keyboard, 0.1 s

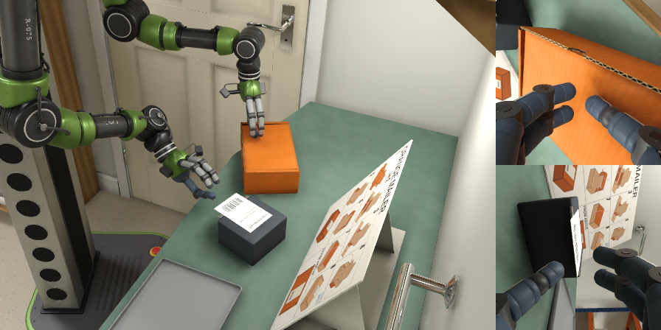R -73 824 941, 75 7 -66, 5 -100 -5, 26, tips 0 -22 146, 12 21 147, -12 21 147. L 39 811 1163, 14 74 -66, -14 67 73, 9, tips 0 15 147, 12 -11 147, -12 -11 147. Base. Camera 908, 1 62 78, 100 -2 0

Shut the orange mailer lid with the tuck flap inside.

L> r1 z23 thumb 0 -1 -1
